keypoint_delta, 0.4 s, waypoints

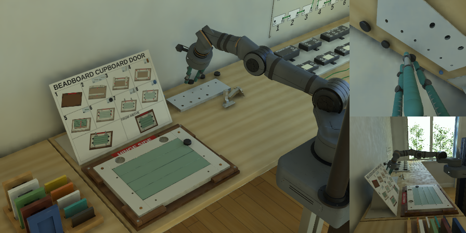R 68 1070 1801, -18 87 46, 30 49 -82, 35. Base. Camera 1906, 0 58 82, 100 0 0

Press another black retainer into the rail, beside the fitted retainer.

R492479361556512497524502496 B500500500
